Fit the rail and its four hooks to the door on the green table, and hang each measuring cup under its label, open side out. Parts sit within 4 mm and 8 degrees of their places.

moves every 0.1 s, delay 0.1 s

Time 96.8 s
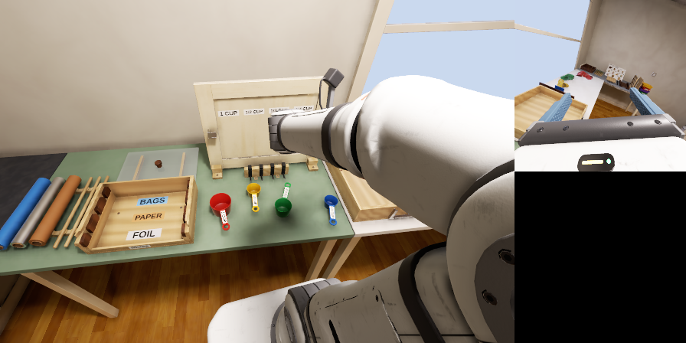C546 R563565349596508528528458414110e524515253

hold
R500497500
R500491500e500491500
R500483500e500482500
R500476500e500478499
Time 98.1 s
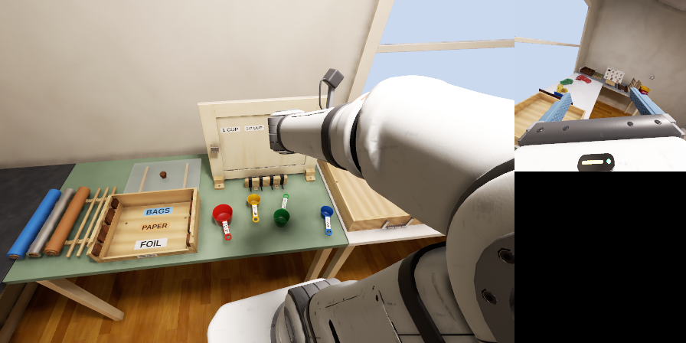C546 R563565349596508528528458414110e524515253

hold
hold
hold
B504500506
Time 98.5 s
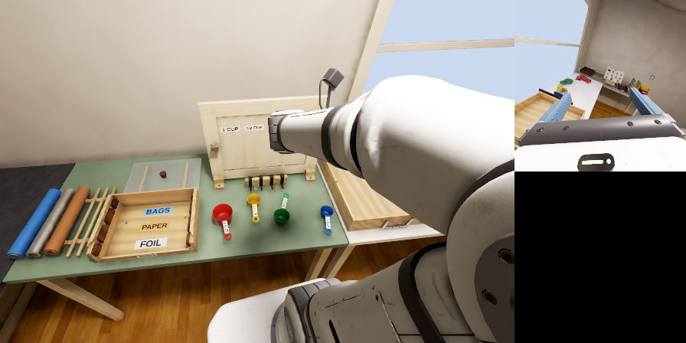C546 R563565349596508528528458414110e524515253

B511500515
B519501530
B526501544
R499500501 B534501558
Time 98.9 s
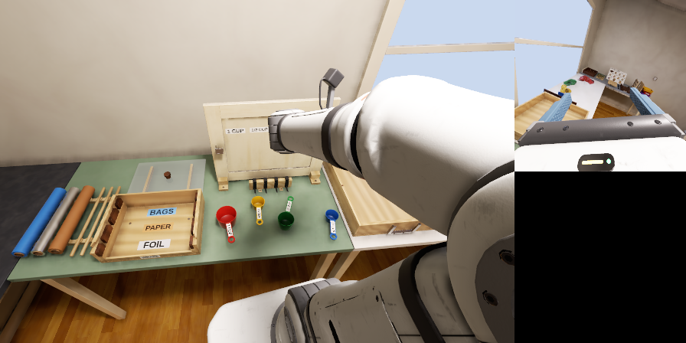C546 R563565349596508528528458414110e525515253

B541502571
R498500502 B546502582
R498500502 B549502592
B552504602
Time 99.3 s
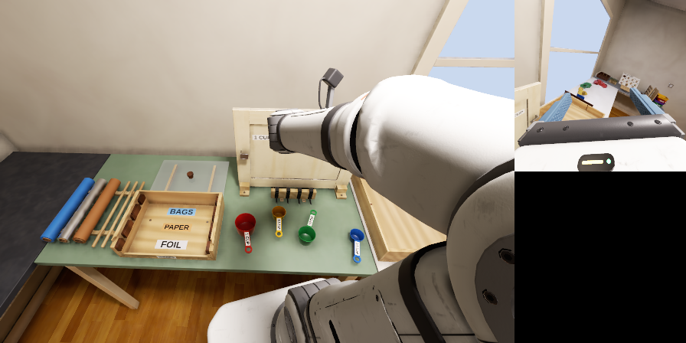C546 R563565349596508528528458414110e525515253

R500500500 B554506609
R496500502 B554506609
B552505609
B553509606
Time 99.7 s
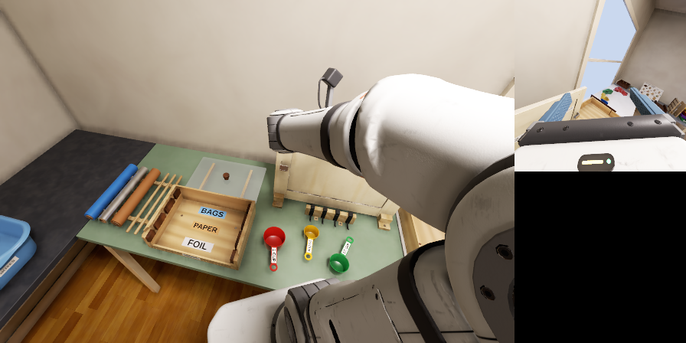C546 R562565349596508528528458414110e524515254

R497500500500499500500 B552512593
B544506575
R508499496 B537505567
B532510546
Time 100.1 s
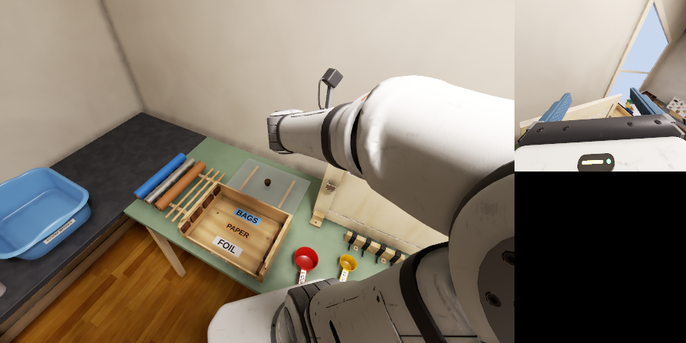C546 R562565349596508528529458414110e522516254

B523509530
R499500499500501500500 B514508517
B507509504
R501500498 B502510495
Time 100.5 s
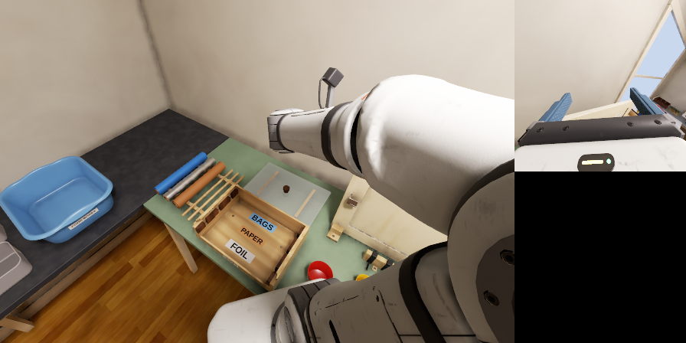C546 R562565349596508528528458414110e523515253

B501510489
B501510481
B502510471
B502510462
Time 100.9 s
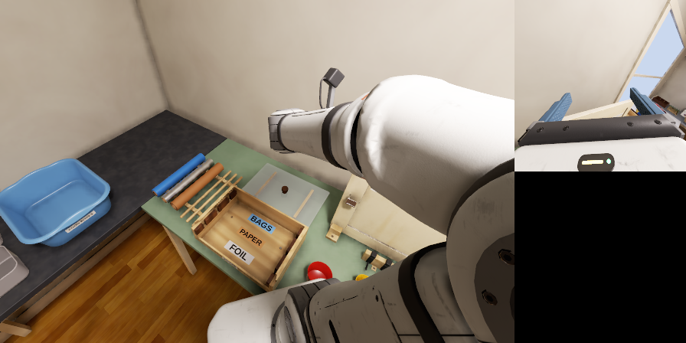C546 R563565349596508528528458414110e524515253

B503510451
R501500500 B504510440
B505510430
B505510420
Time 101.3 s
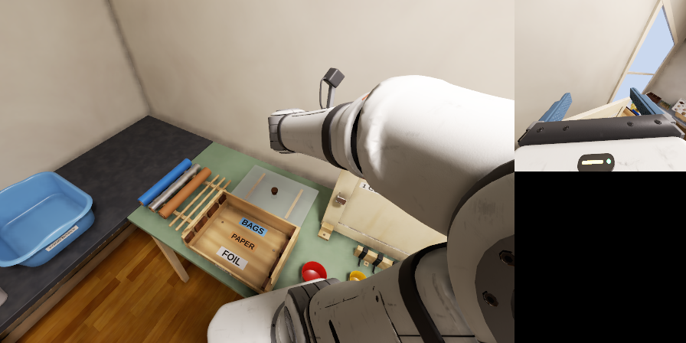C546 R563565349596508528528458414110e524515253

R501500500 B506510410
B506510403
B507510397
B508510389
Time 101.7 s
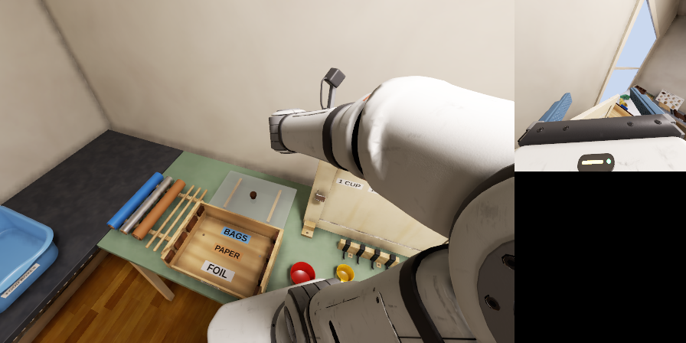C546 R563565349596508528528458414110e524515253

B509510383
B509510377
R501500501500501500500 B509511373
B510510370
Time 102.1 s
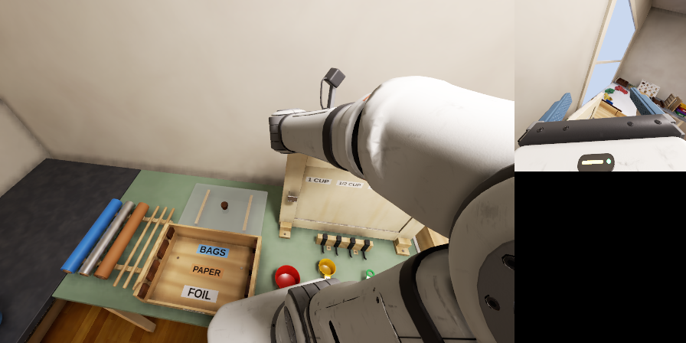C546 R563565349596508527528458414110e524515253

B512509368
R502501502 B512510365
B509513369
B512509378
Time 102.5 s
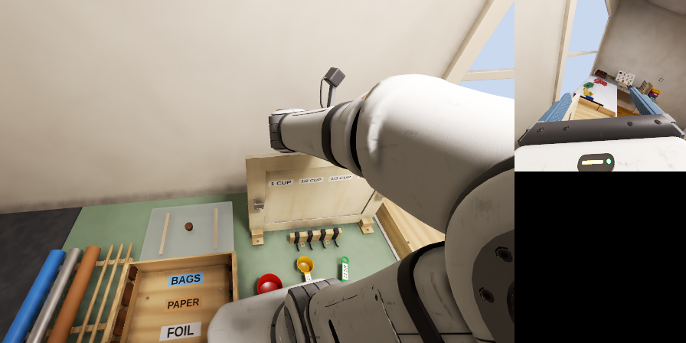C546 R564564349596508527527458414110e524515253

B515506384
B512511387
B509514390
B511508398
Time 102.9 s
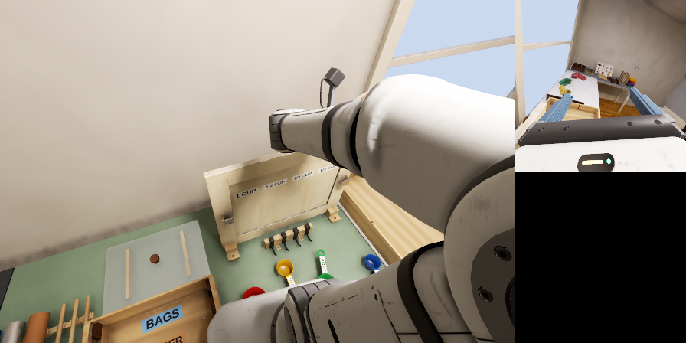C545 R564564349596507527527458413110e526515255

R504503507 B509508400
B504512409
R493496490501500499500 B505510417
B506505430
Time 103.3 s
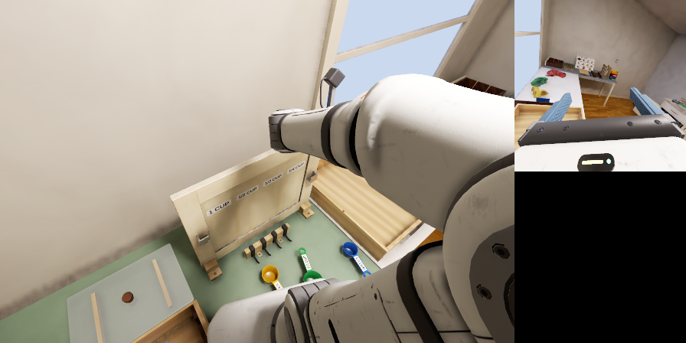C546 R564564349596507527527458413110e526515255

B505508435
B503510442
R494497493 B503507449
B502507454
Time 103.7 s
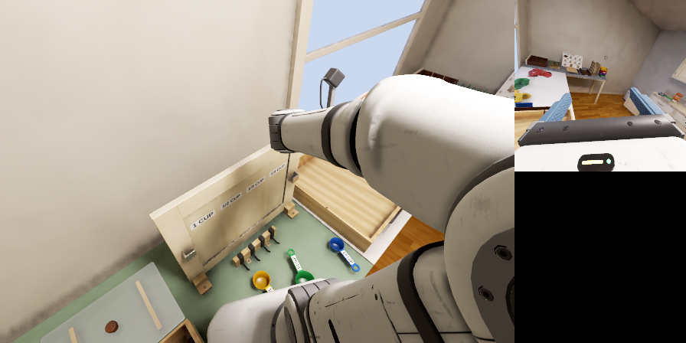C546 R563564349596507527527458414110e525515254

B500508464
B499508475
R498499498500499500500
R501501503
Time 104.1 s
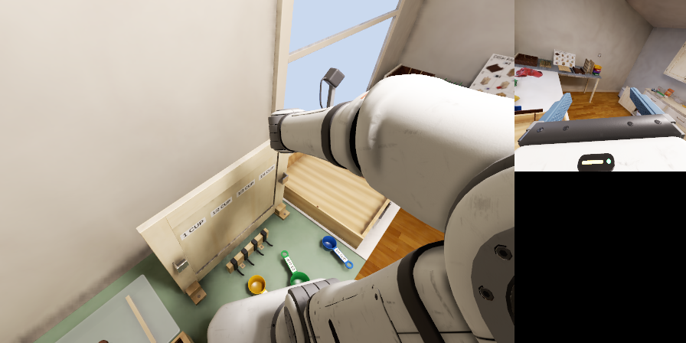C546 R563565349596508527528458414110e524515253

hold
hold
hold
hold
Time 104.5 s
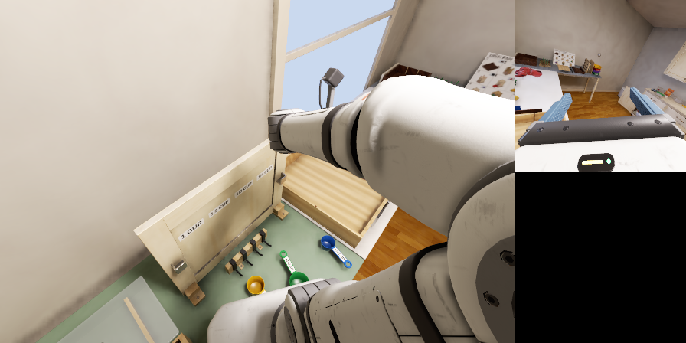C546 R563565349596508528528458414110e524515253

hold
hold
hold
hold
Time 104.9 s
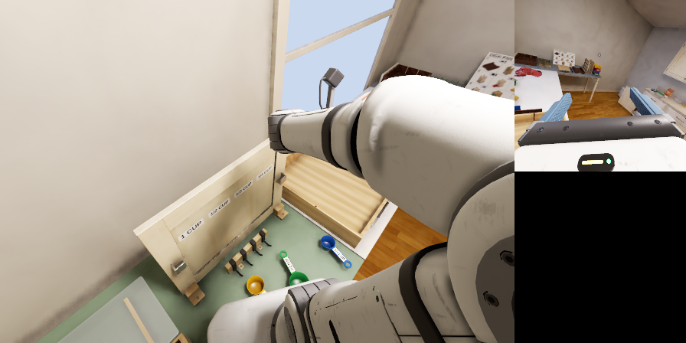C546 R563565349596508528528458414110e524515253

R497501501502500502460 B500500500
R492502502506499505460
R483504505514499511460
R473506506522499518460
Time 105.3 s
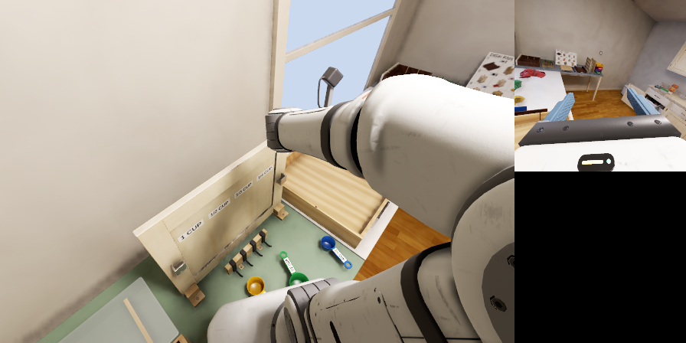C546 R559566350595513530532469411090e525515252

R464509508528501524460
R458511511531503528463
R455512511531506531500
R454511510529509532500
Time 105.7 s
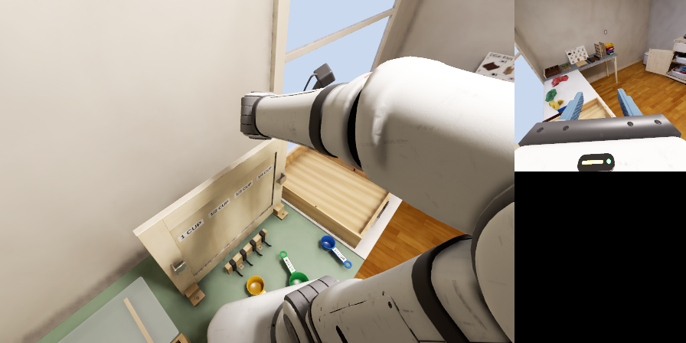C546 R542570354587534536529522407054e528515254

R453511509527513532500
R453512510526516532500
R453512510524519532500
R453511508521522532500
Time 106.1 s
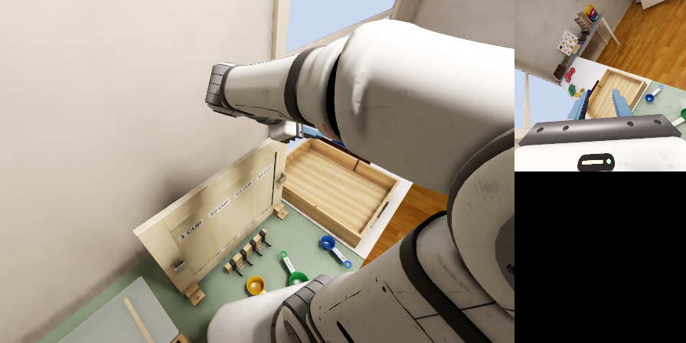C546 R522574358573558535489561422044e527514261

R452511508519524532500
R451511509517527531500
R452511508515529530500
R452511508513531529500
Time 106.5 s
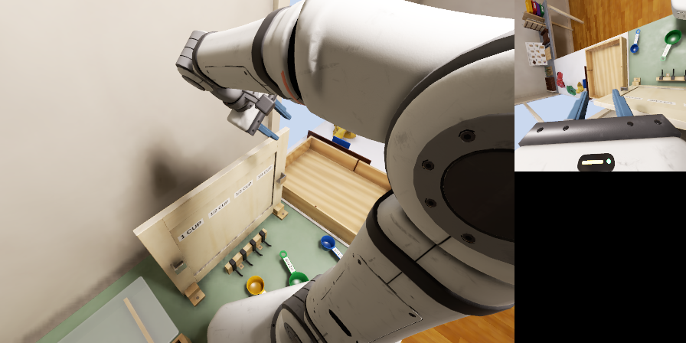C546 R502579361555579528436561453044e521514269

R452510508511533527500
R451509508508535526500
R451510508505536525500
R451509507504537524500
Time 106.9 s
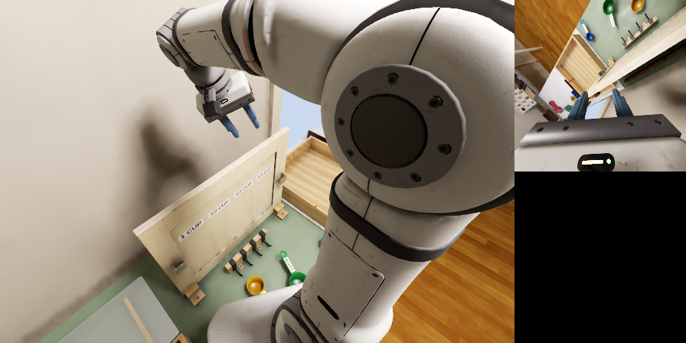C546 R481583364533593517406533501044e515514279

R451509507501538523500
R452508507499538522500
R457507508497535518500
R463506506496531515500
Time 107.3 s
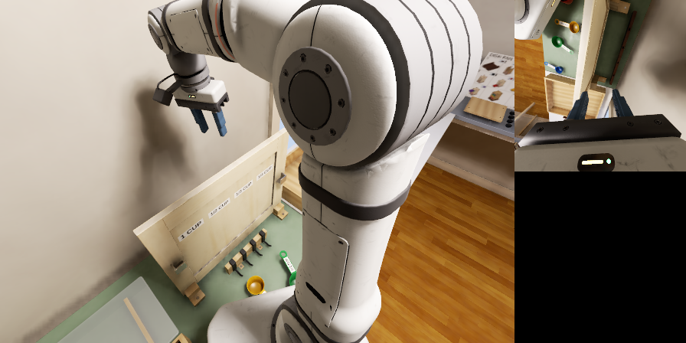C546 R461586367509599505415506552044e508516288

R475504504497521510500
R487502502498511505500
R495501501499504502500
hold
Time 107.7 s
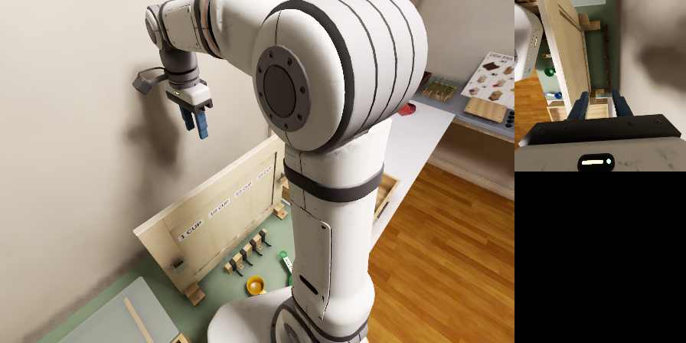C546 R454587368501600500427500568044e506517292

R500500500500500501500
hold
hold
hold
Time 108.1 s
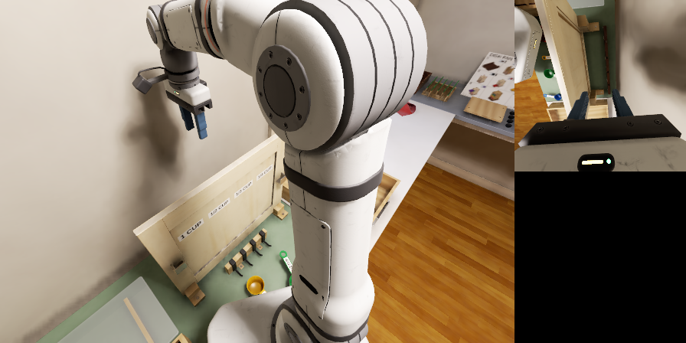C546 R454587368500600500427500568044e506517292

R499504502
R498510504
R495523508
R491537513
R488549517
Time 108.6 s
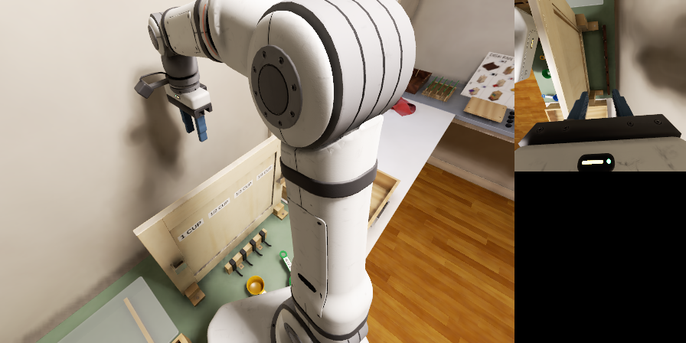C546 R452594371500600500427500568044e503519296

R486555519500499500500
R488559516
R491560512
R495561507
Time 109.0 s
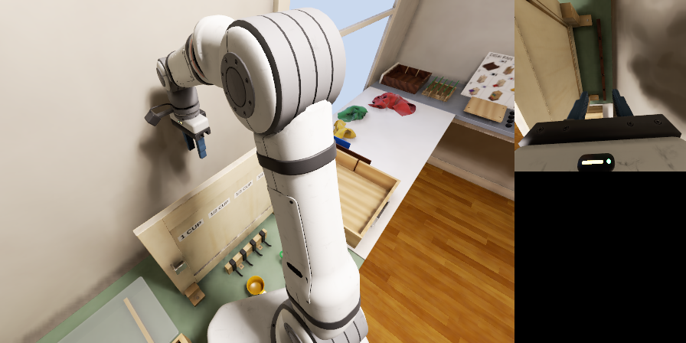C546 R447618378500600500426500568044e495525308

R498562504
R499562501
R500562500
R500562500
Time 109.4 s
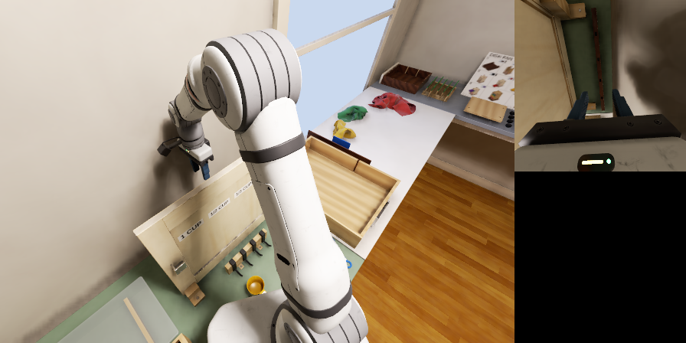C546 R446645379500600500426500568044e488532318

R500562500
R500559500
R500554500
R500544500
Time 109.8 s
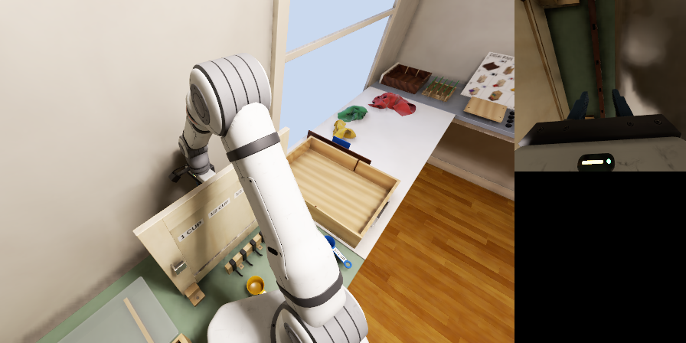C546 R446671379500600500426500568044e480543329

R500533499
R500520499
R500510500
R500504500
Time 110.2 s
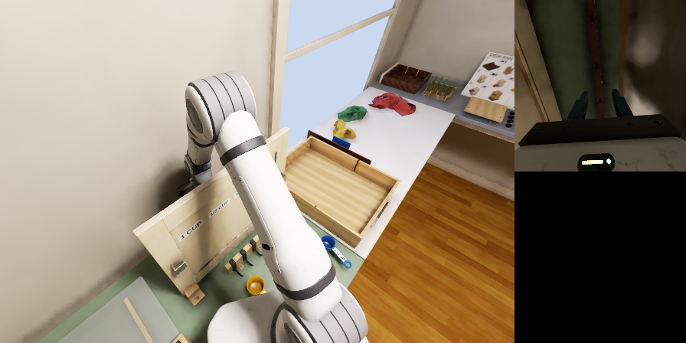C546 R446683379500600500426500568044e477549334

hold
hold
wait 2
R501501500
R501503500
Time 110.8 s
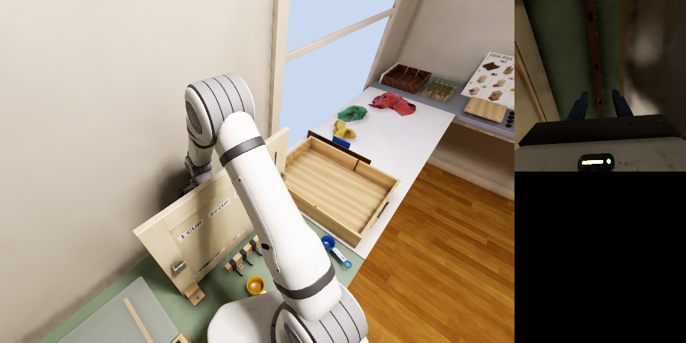C546 R446684379500600500426500568044e477549334

R501509500
R501515500
R502519500
R503522500
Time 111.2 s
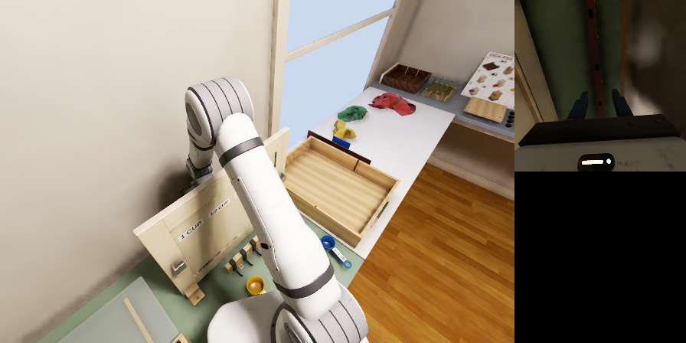C546 R447689379500600500426500568044e475553337

R503522500
R502523500500499500500
R502520500
R502517499
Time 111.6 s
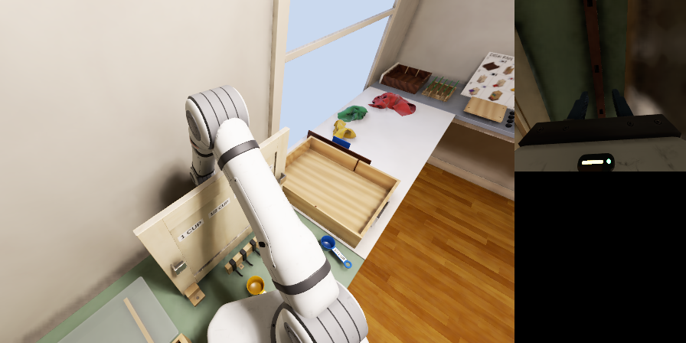C546 R448698379500600500426500567044e473559341

R501511499
R500506500
hold
hold
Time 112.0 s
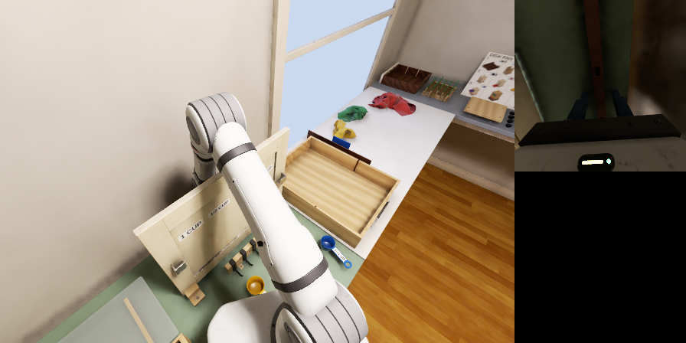C546 R448703379500600500426500567044e473562342

R501500500500500500460
R501500500500500500460
R500500500500500500460
R500499500500500500466
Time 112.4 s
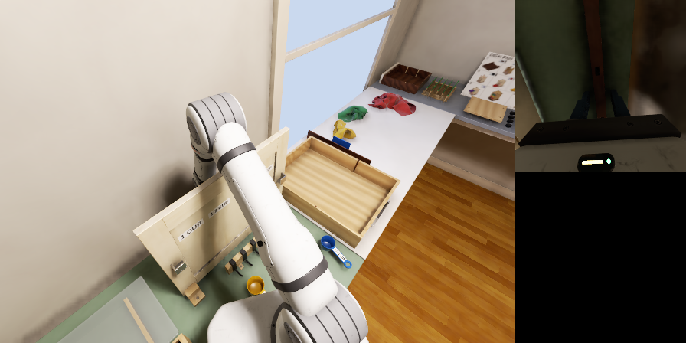C546 R448703379500600500426500567029e473562342

hold
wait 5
R500499499
hold
hold
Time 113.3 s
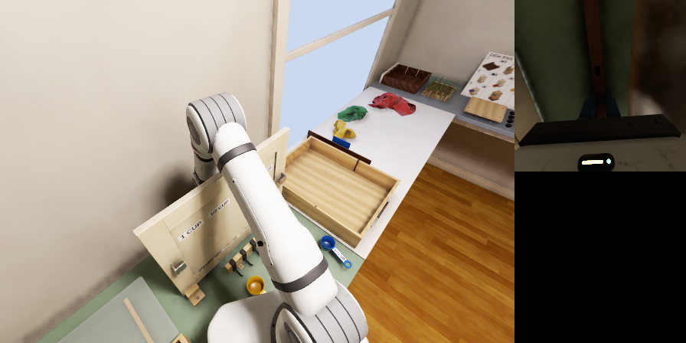C546 R448703379500600500426500567017e473562342

R500499500
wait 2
R500497500
R500493500
R500484500
R500473500
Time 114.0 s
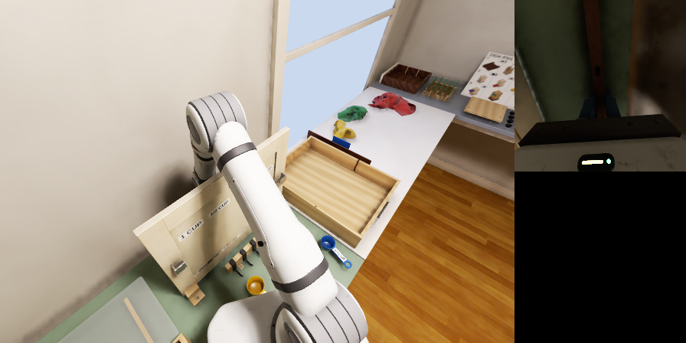C546 R448700379500600500426500567017e474560341

R500458500
R500448499
R499440500
R500438500
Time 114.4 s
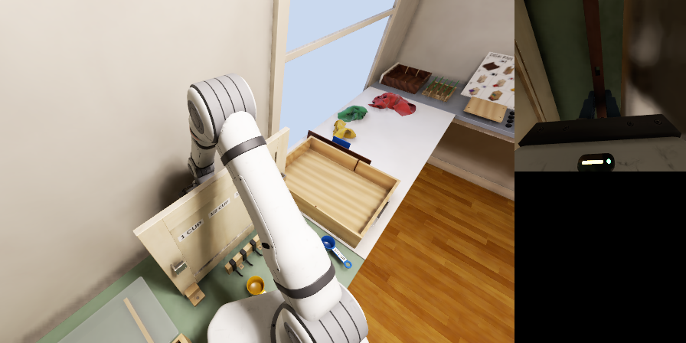C546 R448679379500600500426500567017e479546332

R500436500
R500436500
R500436500
R500436500
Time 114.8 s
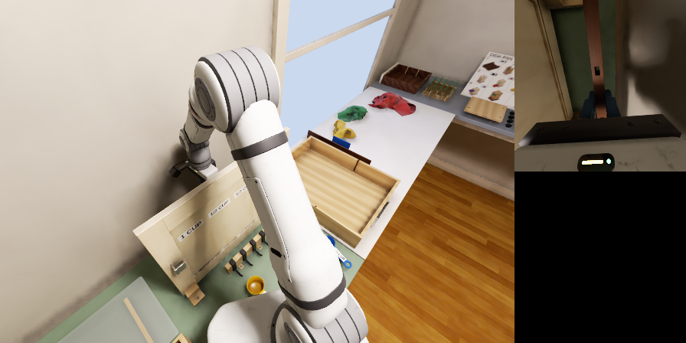C546 R448652379500600500426500567017e487533320

R499436500
R500436499
R500436498
R501436497
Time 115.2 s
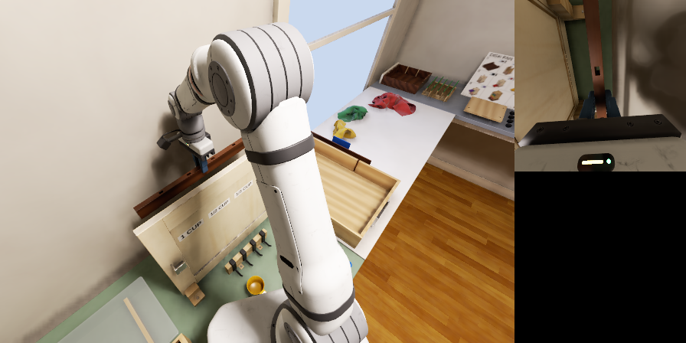C546 R448625379500600500426500567017e495525309

R503437493
R505439490
R506445489
R505454489
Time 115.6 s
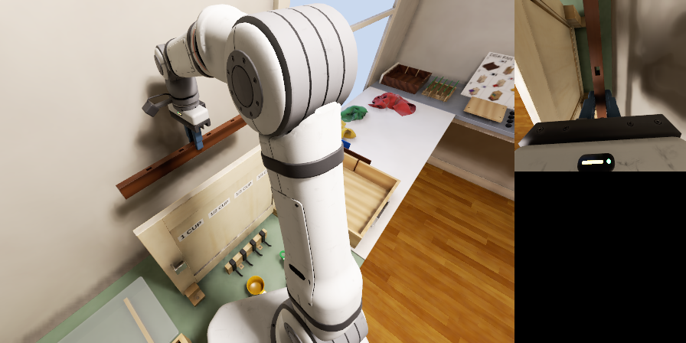C546 R449599375500600500426500567017e501520300

R503469492
R502483496
R501494499
hold
